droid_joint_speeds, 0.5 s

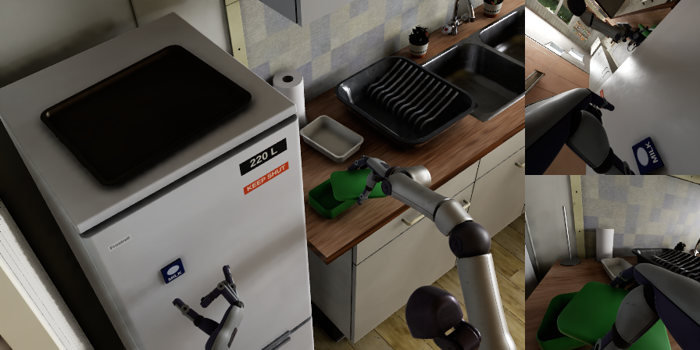R joints -5 44 66 -8 17 25, 763 -194 1003, 28 50 -82, 95 -26 17, 106, tips 16 -13 135, 28 110 138, 6 119 136, -18 121 131. L joints 38 -33 138 -74 -66 -42, 345 367 1336, 92 29 25, -27 96 -13, 71, tips 17 12 135, 28 -114 138, 6 -37 99, -11 -31 88. Camera -399 378 2396, 68 -16 -72, -32 -94 -10

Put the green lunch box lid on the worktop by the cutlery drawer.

[0.20, 0.06, -0.06, -1.00, 0.07, 1.18, 0.07, 0.001, -0.006, 0.000, -0.001, 0.003, -0.002, 0.000, 0.002, 0.000, 0.001, 0.003, -0.001, 0.00, 0.00, 0.00, 0.00, 0.00, 0.00, 0.33, 0.000, 0.000, 0.000, 0.000, 0.000, 0.000, 0.000, 0.000, 0.000, 0.000, 0.000, 0.000]
